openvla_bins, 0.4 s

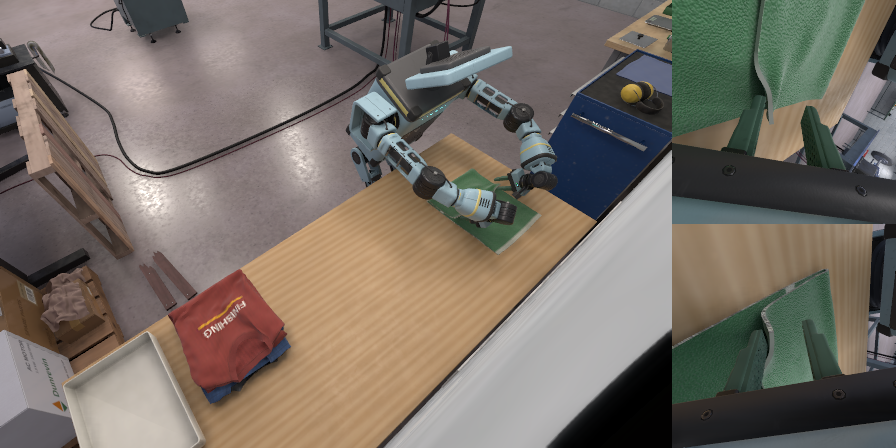R 538 -48 1459, -45 -5 89, -45 -85 -28, 36. L 744 -184 1558, -45 -5 89, -45 -85 -27, 36. Base. Camera 1207, -3 -60 -80

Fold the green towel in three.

134 128 117 121 132 125 83 133 128 118 123 133 124 84 128 128 128
